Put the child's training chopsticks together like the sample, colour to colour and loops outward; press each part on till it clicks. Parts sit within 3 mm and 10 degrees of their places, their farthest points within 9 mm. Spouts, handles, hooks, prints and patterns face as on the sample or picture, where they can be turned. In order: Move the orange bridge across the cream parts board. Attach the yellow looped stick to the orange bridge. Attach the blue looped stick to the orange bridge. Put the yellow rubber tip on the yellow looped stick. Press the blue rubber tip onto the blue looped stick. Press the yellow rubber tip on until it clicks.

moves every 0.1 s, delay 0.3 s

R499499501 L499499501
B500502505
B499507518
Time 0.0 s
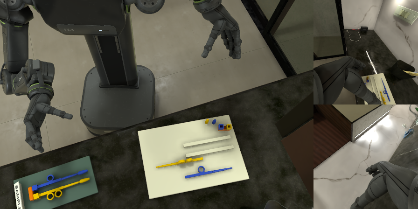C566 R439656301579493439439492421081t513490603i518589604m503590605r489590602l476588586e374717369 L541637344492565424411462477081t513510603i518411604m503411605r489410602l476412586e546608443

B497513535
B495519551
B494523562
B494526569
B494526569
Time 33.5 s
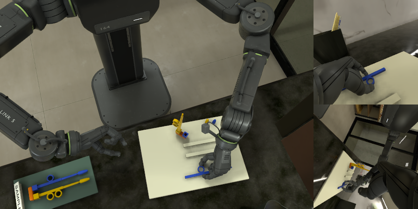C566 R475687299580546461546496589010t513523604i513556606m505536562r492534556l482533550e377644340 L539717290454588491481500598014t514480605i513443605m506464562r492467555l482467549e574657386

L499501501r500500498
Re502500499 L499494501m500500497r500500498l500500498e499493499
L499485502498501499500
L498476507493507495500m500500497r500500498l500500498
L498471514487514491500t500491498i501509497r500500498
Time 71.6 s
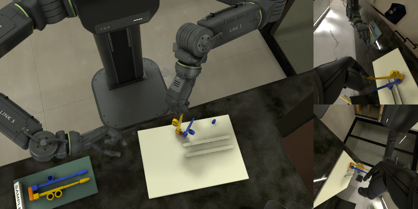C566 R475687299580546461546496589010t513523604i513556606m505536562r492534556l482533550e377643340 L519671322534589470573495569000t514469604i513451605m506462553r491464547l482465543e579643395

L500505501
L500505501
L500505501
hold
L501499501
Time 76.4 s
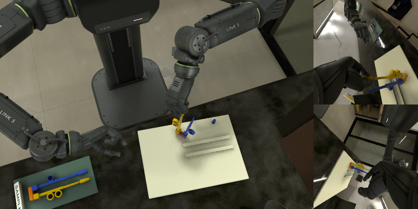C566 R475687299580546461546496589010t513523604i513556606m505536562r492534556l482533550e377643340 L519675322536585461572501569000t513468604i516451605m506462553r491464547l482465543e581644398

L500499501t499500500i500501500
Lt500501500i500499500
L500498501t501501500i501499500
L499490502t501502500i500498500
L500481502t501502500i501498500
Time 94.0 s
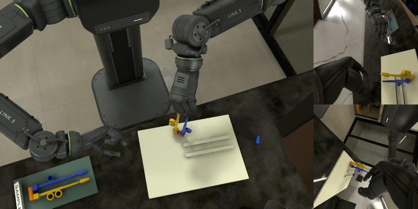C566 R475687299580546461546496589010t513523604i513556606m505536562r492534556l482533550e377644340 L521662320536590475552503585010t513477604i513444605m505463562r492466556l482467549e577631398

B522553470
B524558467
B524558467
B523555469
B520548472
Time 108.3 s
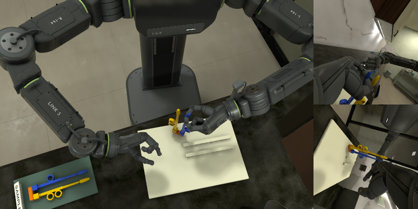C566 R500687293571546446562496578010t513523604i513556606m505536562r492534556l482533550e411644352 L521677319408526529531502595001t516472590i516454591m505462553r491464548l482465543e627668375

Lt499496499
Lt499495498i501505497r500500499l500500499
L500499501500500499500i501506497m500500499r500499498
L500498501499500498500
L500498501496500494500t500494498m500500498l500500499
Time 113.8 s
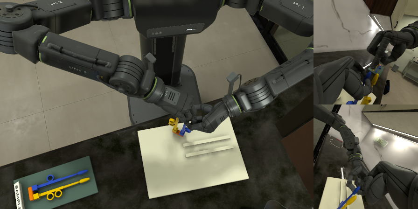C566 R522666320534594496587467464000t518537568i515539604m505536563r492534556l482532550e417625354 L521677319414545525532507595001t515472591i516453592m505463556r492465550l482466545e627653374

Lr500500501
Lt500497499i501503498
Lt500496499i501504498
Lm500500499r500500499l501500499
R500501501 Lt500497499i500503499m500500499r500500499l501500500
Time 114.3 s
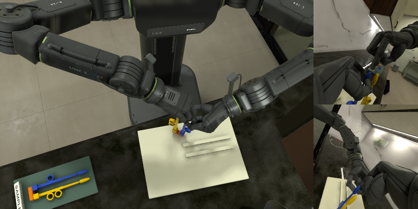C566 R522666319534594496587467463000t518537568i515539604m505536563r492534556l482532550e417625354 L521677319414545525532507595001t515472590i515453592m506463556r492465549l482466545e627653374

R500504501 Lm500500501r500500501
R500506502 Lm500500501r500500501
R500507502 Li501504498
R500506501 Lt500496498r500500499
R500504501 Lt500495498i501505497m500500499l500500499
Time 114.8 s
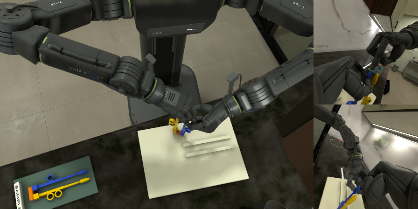C566 R522667319534594496587467463000t518537568i515539604m505536563r492534556l482532550e417625354 L521677319414545525532507595001t515472590i515453592m506463556r492465550l482466545e627653374

R500503501 Lt500496499i501504498m500500498r500499498
R500502501 Lt500498499i500503498m500500499r500500499
R501503500 L500501501m500500501r500500501
R501503500i500502501 Ll500500501
hold
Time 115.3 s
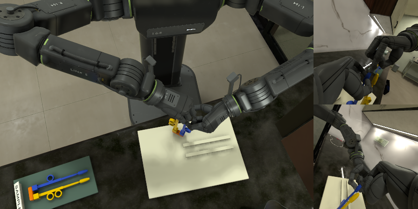C566 R522669319534594496587467463000t518537568i515539604m505536563r492534556l482532550e417626354 L521677319414545525532507595001t515472590i516453592m506463555r492465549l482466545e627653374

hold
hold
R500502501 L499500501
R501502500i499501500
hold
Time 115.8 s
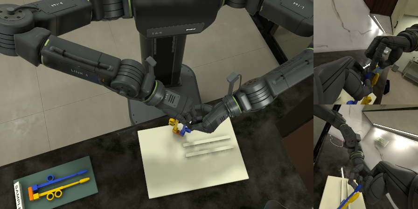C566 R522669319534594496587467464000t518537568i515540605m505536563r492534556l482532550e417626354 L522678319414545525532507595001t515472590i516453591m506463556r492465550l482466546e627654374

R501502500 L499500502
Ri500501500
Ri500499500
Ri499500500 Lt500497499
hold
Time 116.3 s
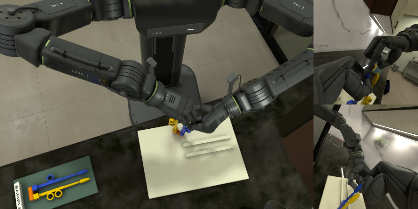C566 R522670319534594496587467464000t518537568i514540604m505536563r492534556l482532550e417626353 L521678319414545525532507595002t515472590i515453591m506463556r492465550l482466546e627654374

Ri500501500
hold
Li501504498
Ri499503501
R500502501 L500500501t501496499m500500499r500500499l500500499
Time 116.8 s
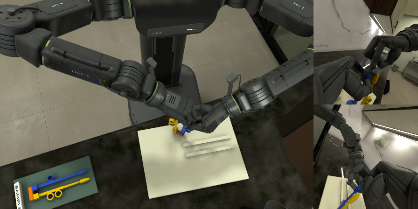C566 R522670319534594496587467464000t518537568i515538604m505536563r492534556l482532550e418626353 L521678319414545525532507595001t515472590i515453591m506463556r492465550l482466546e627653374

R500503501
R499504501i499504501e502499499 L500501501
R499505501e502499499 Lt500496499
L500501501
Ri499504501 Lm500500499r500500499
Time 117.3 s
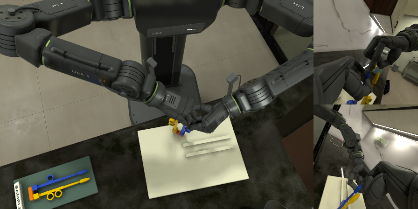C566 R522670319534594496587467464000t518537568i515539604m505536563r492534556l482532550e418626353 L521678319414545525532507595001t515472590i516453592m506463556r492465549l482466545e627654374

R500504500
Ri499505501 Li500505497
Ll500500499
Ri499505502 Li501505498
Ri499506502
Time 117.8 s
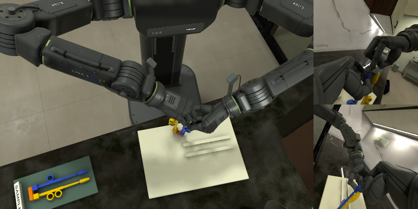C566 R522670319534594496587467464000t518537568i515539604m505536563r492534556l482532550e418626353 L521679319414545525532507595001t515472590i516453592m506463555r492465549l482466545e627654374

Ri499505501
R500504501 L499500501
R500505501
Ri499501501 L499501501t500498499i501503498m500500501r500500501l501500501
R500506501
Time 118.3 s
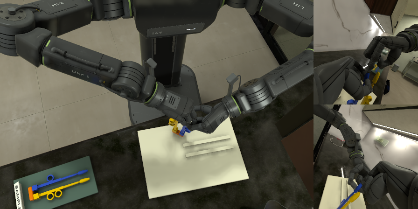C566 R522671319534594496587467464000t518537568i514543605m505536563r492534556l482532550e418626353 L521679319414545525532507595001t515472591i516453592m506463555r492465548l481466544e627654374

R500507501i500500501 Lt500497499m500500502
L499501501i500504498m500500501l500500501
R499508501i500499500 Lt500496499i500505498
Lt500495498m500500498r500500499l500500499
Lt500496498
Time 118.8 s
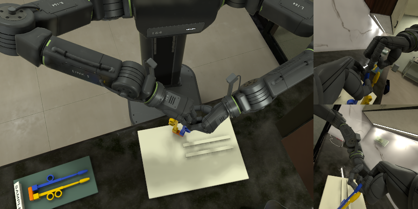C566 R522671319535594496587466464000t518537568i514543605m505536563r492534556l482532550e418626353 L521679320414545525532507595001t515472590i516453591m506463556r492465549l482466545e627654374

Lt501495498i501505497m500499498
Li501506497r499499499l500499499
R500504501i500501500 Lm500499499
Lr500499499
R500503500 L500499500t501494498m500500499
R500501501i499503501 L500500500
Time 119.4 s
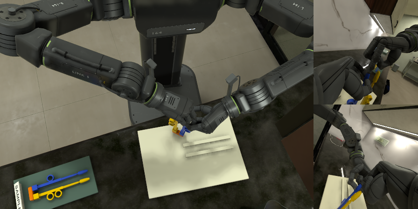C566 R522672319535594496587466464000t518537568i514541605m505536563r492534556l482532550e418626353 L521679320414545525532507595001t514472590i515453592m506462554r492465548l482466544e627654374

R500498501i499504501 L500501501
R500495501
R498492502
R496490503i500499500
R492489505i500499500 Lt501496498i501505497
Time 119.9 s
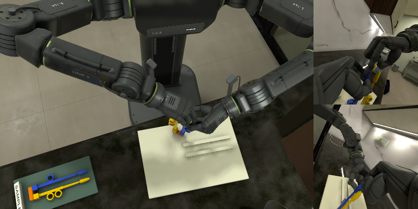C566 R522672319534594496587467464000t518537568i514541605m505536563r492534556l482532550e418626353 L521679319414545525532507595001t515472591i515453592m506462553r492464548l482465543e627655374

R487491507i501496499 Lt501497499i501503498m500500501
R485494508 Lt500498499m500501502r500501501l501501501
R484498509 Lm500501503r500501502l501501502
R488501507
R492503505 Lm500500502r500500502
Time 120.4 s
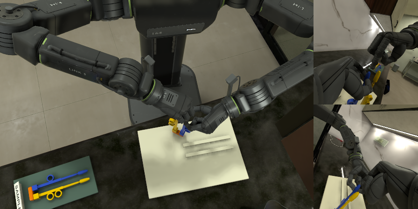C566 R521669320534594496587467464000t518537568i514542605m505536563r492534556l482532550e415626355 L521680319414545525532507595001t515472591i515453592m506462553r492464548l482465543e627655374

R496503503
R498502502
hold
hold
hold
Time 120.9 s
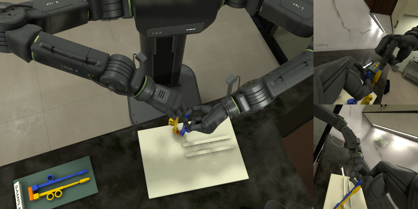C566 R516668322534594496587467463000t518537568i515540604m505536563r492534556l482532550e411629358 L521680319414545525532507595001t515472591i516453592m506463556r492465550l482466545e627655374

R500501501
R500503501
R500504502
R501504502
R501504502
R501504502i499502501e503497499
R501504502
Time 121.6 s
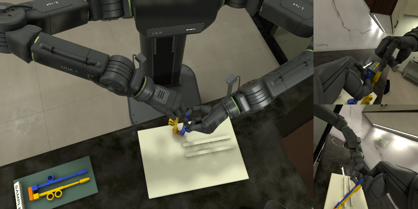C566 R516670322534594496587467463000t518537568i515540604m505536563r492534556l482532550e411629358 L521680319414545525532507595001t515472591i516453592m506463557r492465550l482466545e627655374

R501505502i499501500
Ri500499500
hold
Ri500501500
Ri500498499
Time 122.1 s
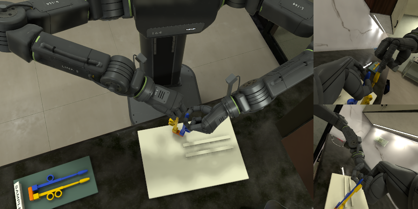C566 R516670322534594496587467463000t518537568i514541605m505536563r492534556l482532550e411628358 L521680320414545525532507595002t515472591i516453592m506463557r492465550l482466545e627655374

hold
Ri500497499
Ri500497499
R499504501
Ri500496499
R498505501
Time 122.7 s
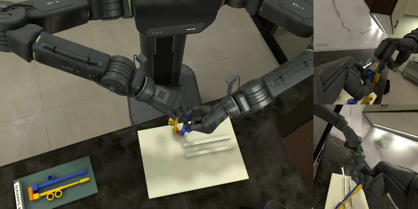C566 R516671323535594496587466463000t518537568i514542605m505536563r492534556l482532550e411628358 L521680320414545525532507595002t515472591i516453592m506463557r492465550l482466545e627655374

R498506501
R499507501i500497499
R499507501
hold
Ri500499499
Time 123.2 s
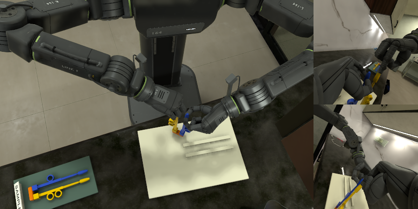C566 R516671323535594496587466464000t518537568i515539604m505536563r492534556l482532550e411628358 L521680320414545525532507595002t515472591i516453592m506463557r492465550l482466545e627655373

Ri500499499
Ri500500499
Ri500499499
hold
Li500502499l500500501
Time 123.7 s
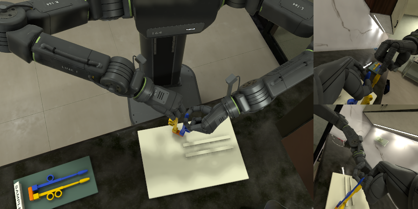C566 R516672323534594496587466463000t518537568i515538604m505536563r492534556l482532550e411629358 L521680320414545525532507595002t515472591i516453592m506463557r492465550l482466545e627655373

Lt500499500i500501500l500500501
Ri500501500 L500499500t500501500i500499500l500500499
Ri500502501 Lt500502500i500499500l500500499
Lt500502500i500498500
Ri500501500 Lt500503500i500497500
Ri499501500 Lt499505500i499493500m500500501r500500501l500500501
Lt499505500i499492499m500500503r500500502
Ri499500500 Lt499502500m500500504
Ri500499500 Li499497500m500500504l500500501
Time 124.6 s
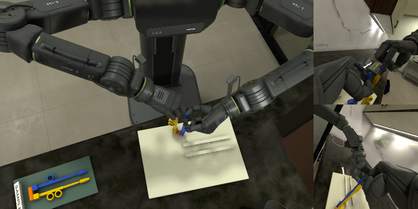C566 R515672323534594496587466463000t518537568i515540604m505536563r492534556l482532550e411629358 L521680319414545525532507595006t515475591i516450592m506463557r492465550l482466545e627655373

Ri500498500 Lr500500502l500500501
Ll500500501
Ri500499500 Lm500500501l500500501
R501503500 Lr500501501l500500501
R501502500 L501499501l500500501
L507499499r500501502l501501503
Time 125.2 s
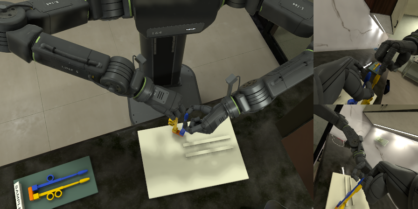C566 R516672323534594496587466464000t518537568i514540605m505536563r492534556l482532550e411629358 L521680319414545525532507595013t514478591i514443592m506463562r492465554l482466547e627655373

R501501500i500501500 L516498497
R501500500 L529495497
R502497500 L540492499
R501491501 L549487507
R499483503 L552484515
R486478510 L549483520
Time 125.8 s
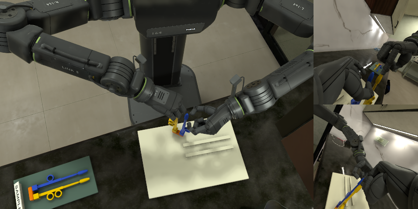C566 R516672323534594496587467463000t518537568i515539604m505536563r492534556l482532550e411629358 L525679319414545525532507595013t514478591i514443592m506463562r492466556l482467550e629657376

R472477520 L544484521
R458480528i500501501 L535486518
R451484532 L526489514
R451488532 L516493509
R455490530i499501500
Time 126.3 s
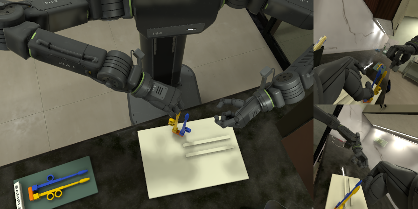C566 R514667323534594496587467463000t518537568i515538604m505536563r492534556l482532550e408629361 L542674322414545525531507595013t514478591i514443592m506463562r492466556l483467550e637661391

R463492525
R471494520
R481496513i500499500
hold
R496499504i500500501
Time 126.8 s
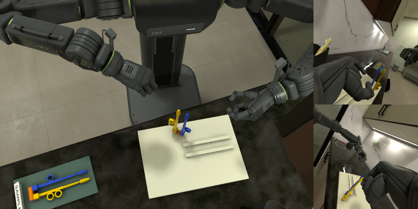C566 R496661335535594495587466463000t518537568i515539604m505536563r492534556l482532550e394641376 L551671326414545525532507595013t514478591i514443592m506463562r492466556l483467550e640661397

hold
hold
hold
hold
hold
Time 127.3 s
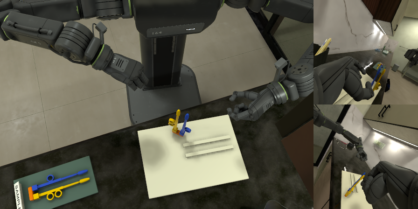C566 R491660338534594496587467463000t518537568i515539604m505536563r492534556l482532550e392645380 L551671326414545525532507595013t514478591i514443592m506463562r492466556l483467550e640661397

hold
hold
hold
hold
hold
